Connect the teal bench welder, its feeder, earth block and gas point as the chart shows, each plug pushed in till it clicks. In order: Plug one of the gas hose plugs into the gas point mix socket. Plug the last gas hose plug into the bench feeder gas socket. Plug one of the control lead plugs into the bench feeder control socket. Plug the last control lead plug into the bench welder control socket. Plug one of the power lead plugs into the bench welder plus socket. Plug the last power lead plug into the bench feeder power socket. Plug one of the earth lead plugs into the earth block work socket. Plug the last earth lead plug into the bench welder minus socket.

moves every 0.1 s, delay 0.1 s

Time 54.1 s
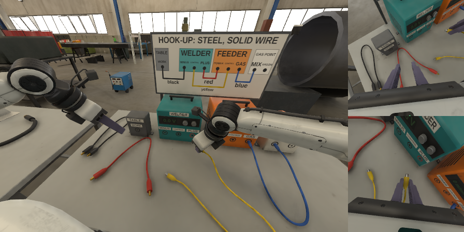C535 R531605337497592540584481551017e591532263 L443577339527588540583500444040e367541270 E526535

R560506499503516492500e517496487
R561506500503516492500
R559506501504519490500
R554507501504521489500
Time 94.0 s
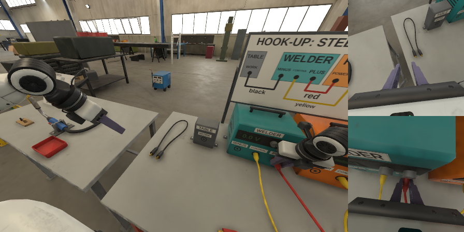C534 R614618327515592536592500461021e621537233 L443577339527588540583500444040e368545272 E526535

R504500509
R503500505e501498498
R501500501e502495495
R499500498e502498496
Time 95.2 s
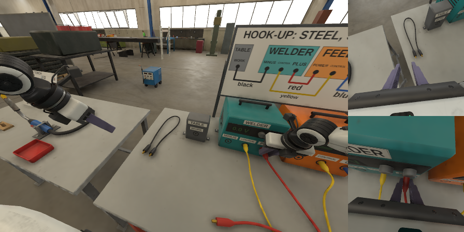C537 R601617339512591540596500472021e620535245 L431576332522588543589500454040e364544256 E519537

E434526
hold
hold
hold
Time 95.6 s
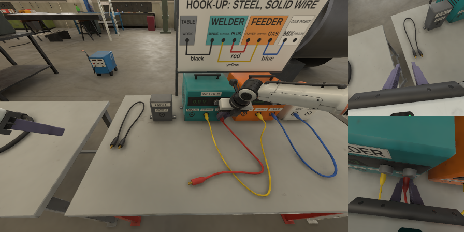C544 R562615367499591542600500502021e609532282 L402573307508588547599500483040e361541214 E501544

hold
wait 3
R500500497500500500515
hold
hold
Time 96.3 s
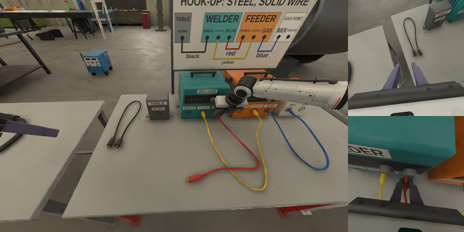C545 R560614368498591542600500504021e608532284 L401573306507588547599500485040e362541212 E500545

hold
hold
hold
R501494497
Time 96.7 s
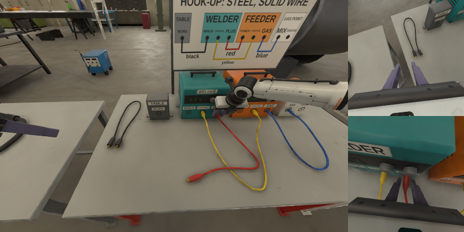C545 R560614367498591542600500504036e608532284 L401573306507588548599500485040e362541212 E500545

R501483491
R496477481499495500500
R489479470498488500500
R482488464497480499500
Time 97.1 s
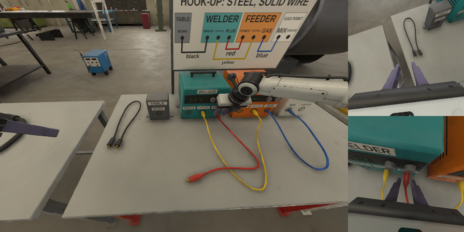C545 R559608363497591542600500507036e611530281 L401573306507588548599500485040e362541212 E500545

R476498461497474499500e511497488
R474504460497471499500e509499490
R474505459496471499500e506500493
R474505458496471498500
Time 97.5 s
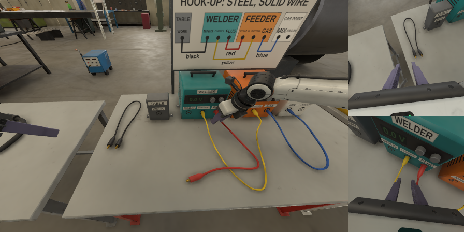C545 R550606346484592535590499543036e617528276 L401573306507588548599500485040e362541212 E500545

R474505459497471498500
R475505459497471498500
R476505458497471498500
R476505458498470497500e495498506
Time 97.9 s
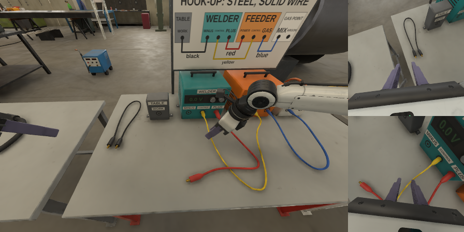C545 R538608327475594521562499578036e618529275 L401573306507588548599500485040e362541212 E500545

R475505459498470497500e491496510
R476505459498471497500
R477505459499471497500
R477505459499471497500
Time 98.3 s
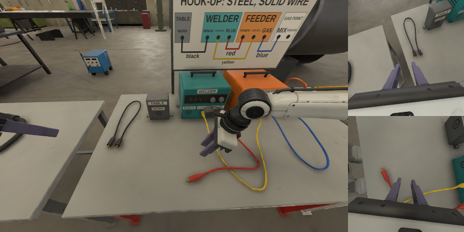C545 R527610309473596506521500598036e614528279 L401573306507588547599500485040e362541212 E500545

R478505460500472497500
R481504466500476497500e479496517
R486502475500482498500
R491501484500489499500
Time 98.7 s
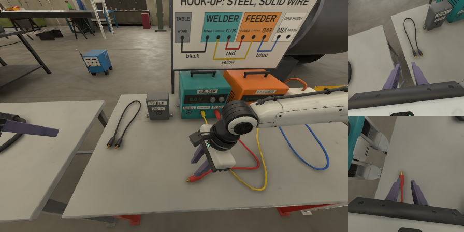C545 R518612292478597496479500598036e605527286 L401573306507588548599500485040e362541212 E500545

R496501493500495500500
hold
hold
R502504502498501504500
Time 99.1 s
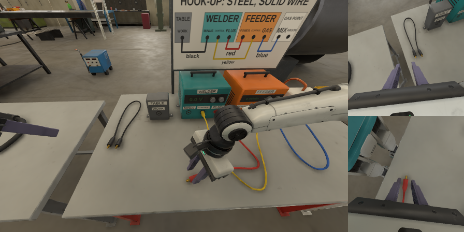C545 R515612287480598494468500595036e602527288 L401573306507588548599500485040e362541212 E500545

R505508503497501508500
R507512503496501512500
R507515503496501514500
R507517503497501511500
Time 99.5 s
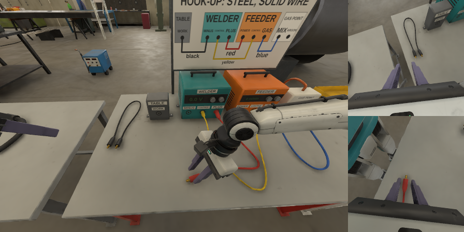C545 R517616288468594490469500595036e610533283 L401573306507588548599500485040e362541212 E500545

R505518502498500508500
R502518501498500504500
R501516500
R500510500
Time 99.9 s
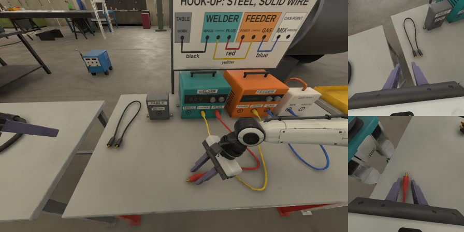C545 R519624289457589486470500595036e617540276 L401573306507588548599500485040e362541212 E500545

R500503500
hold
R500499500501500500464
hold
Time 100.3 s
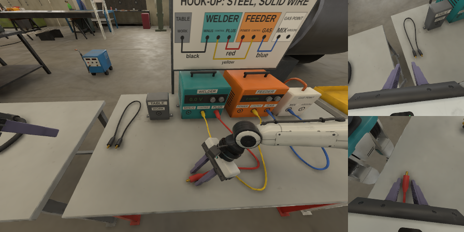C545 R519626289457589486470501595036e616542277 L401573306507588548599500485040e362541212 E500545

hold
hold
hold
hold
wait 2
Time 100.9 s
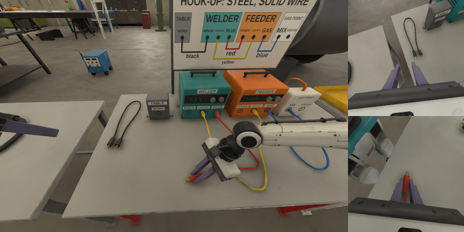C545 R519626289457589487470500595020e616541277 L401573306507588548599500485040e362541212 E500545

R500487500e502491499
R501472501e505485496
R503463502499502500500e507482493 Le500498500
R507461505499505500500
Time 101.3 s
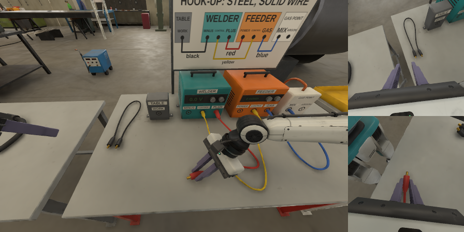C545 R520618289456589487471500596020e617538276 L401573306507588548599500485040e362541212 E500545

R519471517500514500500
R531485527500523500500
R538494532500527500500
R540498533500528500500
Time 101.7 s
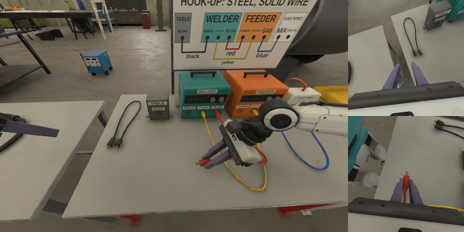C545 R530607298454589499496500600020e625534266 L401573306507588548599500485040e362541212 E500545

R540499533500529499500
R540500533500529499500
R541500533500529499500
R542499533500528499500
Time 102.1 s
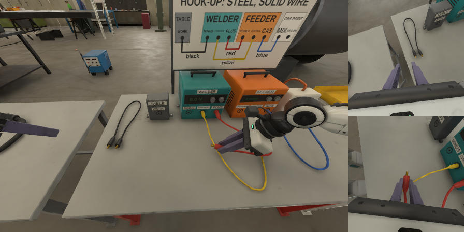C545 R548607313458589518540500592020e631535252 L401573306507588548599500485040e362541212 E500545

R542499533500528499500e504496487
R542499532500529500500
R542499532500529499500
R543500531500528499500
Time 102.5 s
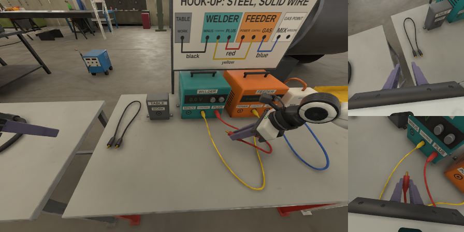C545 R567606328469589534575501566020e633534247 L401573306507588548599500485040e362541212 E500545

R543499531500528499500
R543499531500528499500
R541501532500527499500
R538504533500525499500
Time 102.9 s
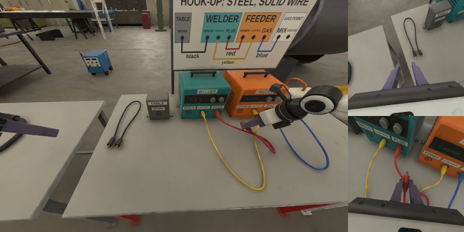C545 R586606342487589543596500528020e633534248 L401573306507588548599500485040e362541212 E500545

R526510532501518499500
R513515530501510500500e489499525
R505515526
R501512520500500499500
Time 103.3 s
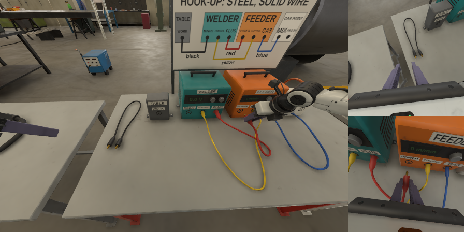C545 R596611356498589545600501504020e629534258 L401573306507588548599500485040e362541212 E500545

R499508509
hold
R500500499
hold
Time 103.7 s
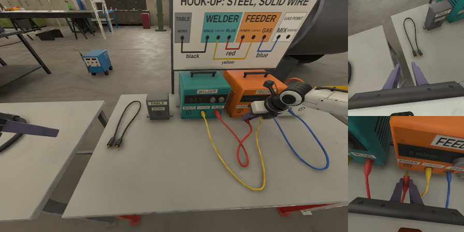C545 R596614360498589545600500504020e627535263 L401573306507588548599500485040e362541212 E500545

hold
hold
R499500507
R498501513
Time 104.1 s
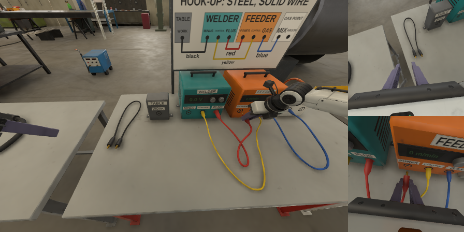C545 R596614360498589545600500504020e627535263 L401573306507588548599500485040e362541212 E500545

R498501513
R499500511
R499499508501500500500
R500499507
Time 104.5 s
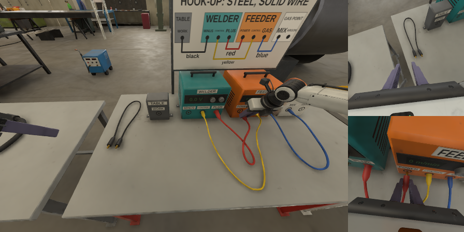C545 R595614366498589545600500504020e624535267 L401573306507588548599500485040e362541212 E500545

R500499507
R500501507
hold
R500501502
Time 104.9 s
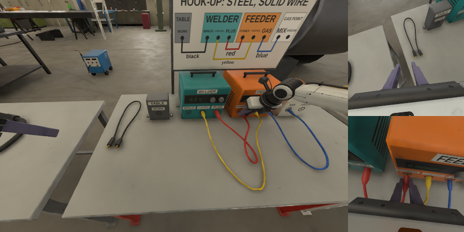C545 R595614368498589546600500504020e623535269 L401573306507588548599500485040e362541212 E500545

hold
hold
R500501504
R500501508
R500501510
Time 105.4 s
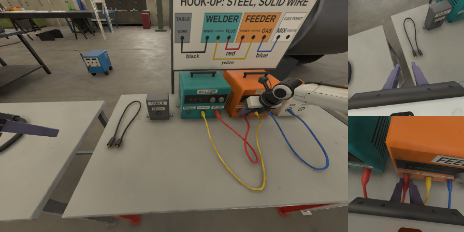C545 R595614369498589545600500504020e622535270 L401573306507588548599500485040e362541213 E500545

R500501512
R500501514
R500501513
R500501514
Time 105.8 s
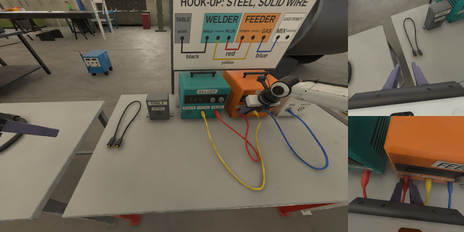C545 R595614371498590544600500504020e621536273 L401573306507588548599500485040e362541213 E500545

R499501514 L500501502
hold
hold
R499501510
R499501505
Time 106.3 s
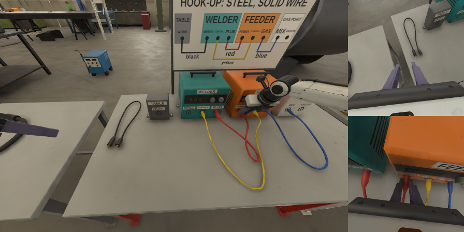C544 R595614371498590543600500504020e620536274 L401573306507588548599500485040e362541213 E500545

R500501501e503497496
R500500498
R500500497 L500500501
hold
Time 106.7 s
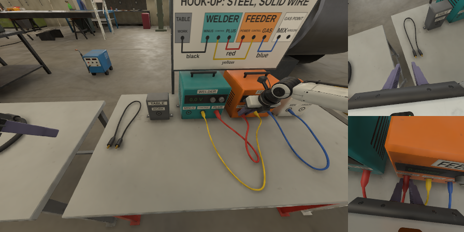C545 R595614369499589545600500504020e621535271 L401573306507588547599500485040e362541212 E500545

hold
R499500498500500500516
hold
R500500497
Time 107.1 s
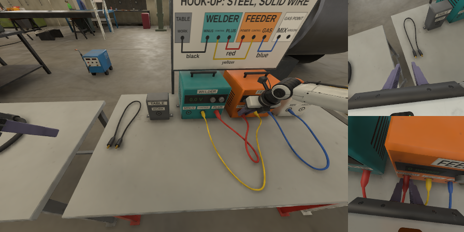C545 R595614369499589546600500503024e622535270 L401573306507588548599500485040e362541212 E500545

hold
R500498499 L501501500500501500493
R500488494 L503503502499506500500
R500478487 L505506503499513500500
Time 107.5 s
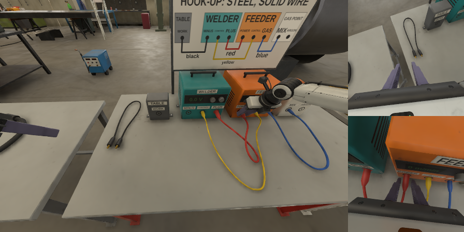C545 R595613368498589546600500504036e622535270 L401573306508588547599500483040e362541212 E500545

R501472479500499500500 L507509504499520501500
R502469472 L508511505498525501500
R502470463500498500500 L509512506498527501500
R502472456500497500500 L509513506498527501500
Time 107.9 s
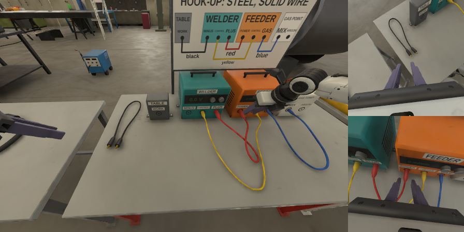C545 R595602360498589546600500505036e628532261 L404577308519589541590500457033e361540215 E500545

R503473453500497500500 L509512506498528502500
R503473453500497501503 L509512505498528502500
R502474453499497501500 L508512505499528502500
R502474453499497500500 L507513505499528502500
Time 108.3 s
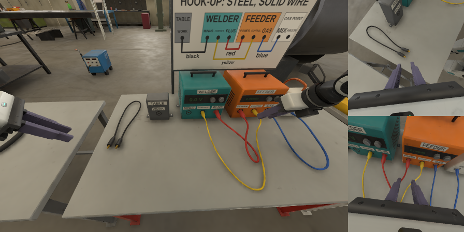C545 R597588337496588548600500509036e635533241 L408583310534591524559500419033e361537223 E500545

R502473453499497500500 L507513505499528503500
R503474455499497500500 L507513505500528503500
R502479462499497500500 L507512505500527503500
R501485472e499512481 L506512506500527503500e506494529
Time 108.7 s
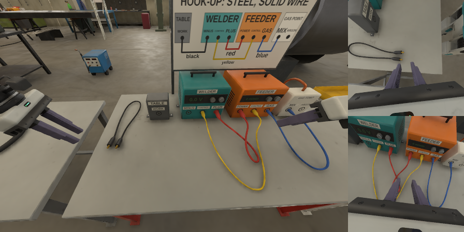C545 R598576317494588548599499514039e637538223 L412589313537593507519500402033e362535236 E500545

R501493486499499500500 L505513506500528503500e507493528
L505512506501528503500
R500501499 L505513506501528503500
L505513506501528502500
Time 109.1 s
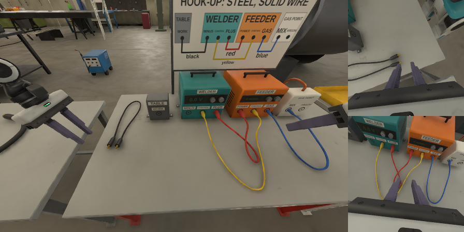C545 R598573312493588547599499515039e636541218 L414595315533594492476500403033e365533249 E500545

L505513506501528502500
L504512506502528503500
L504512507502527502500
L505513507502527502500e513499522
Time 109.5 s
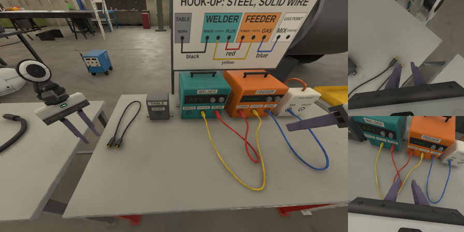C545 R598573311493588547599500515039e636541218 L416600318524595481437500422033e370534261 E500545

L504513508503528502500e513499521
L504512508503528502500e512500518
L504512507502528501500
L504512508502528501500
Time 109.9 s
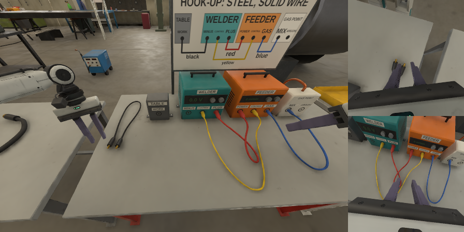C545 R598574311493588547599500515039e636541218 L418607321512596476410500456033e376535270 E500545

L504512508503527501500
L504511508503525500500
L503509507502520500500
L503507505502514500500
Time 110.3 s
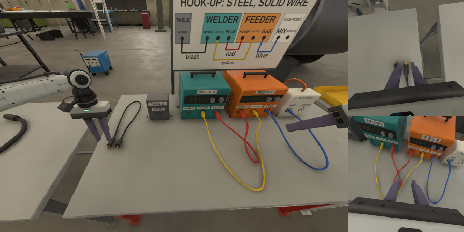C545 R598574311493588547599500515039e636541218 L420612325501597477400500495033e380536276 E500545

L501504502501507500500
hold
L500500500
hold
hold
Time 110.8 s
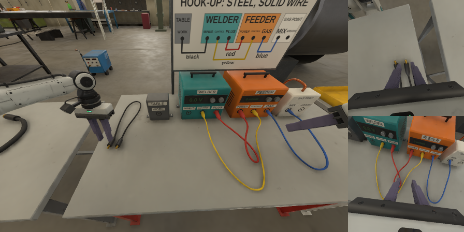C545 R598574311493588547599500515039e636541218 L420613326499598478400500505033e382537277 E500545

L500502501497500500500
L500505503493500500500
L500509505489499501500e521503520
L500510505486499501500
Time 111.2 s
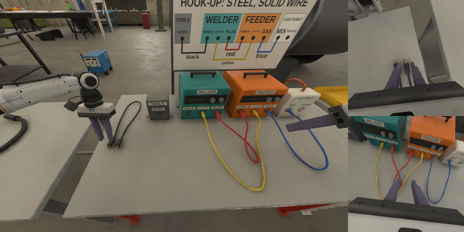C545 R598573311493588547599500515039e636541218 L420615327499596470400500504033e385538280 E500545

L500509506486499501500
L500511505486499501500
L500514503489500500500
L500517503493500500500
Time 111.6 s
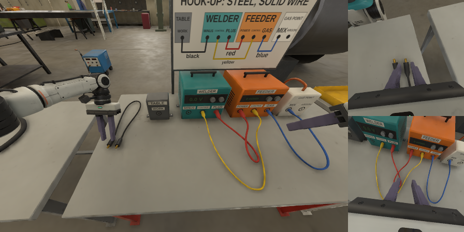C545 R598573311493588547599500515039e636541219 L421619329499587450400500503033e399542291 E500545

L499517502
L499514501500500501500
L499508500
L500503500
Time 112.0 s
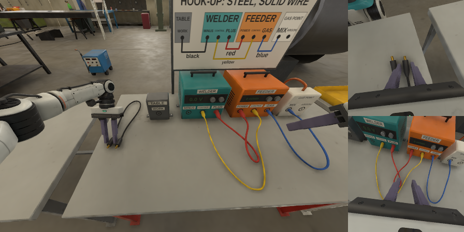C545 R598573311493588547599500515039e636541219 L420625329499584446400500503033e407548295 E500545

hold
L500500501500500500467
hold
hold
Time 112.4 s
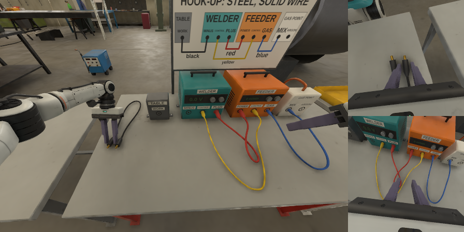C545 R598573311493588547599500515039e636541219 L420626330499584447400500503033e407548295 E500545

hold
hold
hold
L502487499503499500500
L505475496505497500500
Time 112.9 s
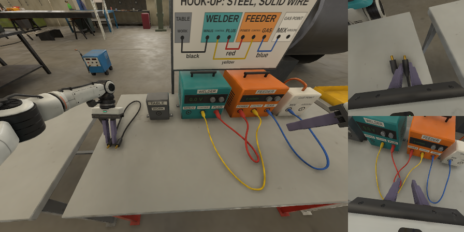C545 R598573311493588547599500515039e636541218 L421625329499585447400500503020e408548295 E500545

L516476485506488500500e464478481
L528483473505479500500e461484476
L534489468504474500500
L535495470503472500500
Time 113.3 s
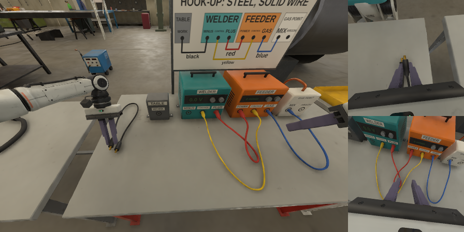C545 R598573311493588547599500515039e636541218 L429616321508590456402499481020e393541287 E500545

L532498478501471500500
L528498488500471500500
L524499497500471500500e490498490
L521499504500472500500e491498490
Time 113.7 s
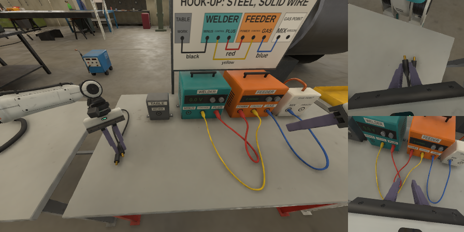C545 R598573311493588547599500515039e636541218 L443615313525591466420499441020e382540278 E500545

L518499509501472500500e492499491
L517499512500471500500e493498492
L516499513500472499500e494498493
L516499513500472500500
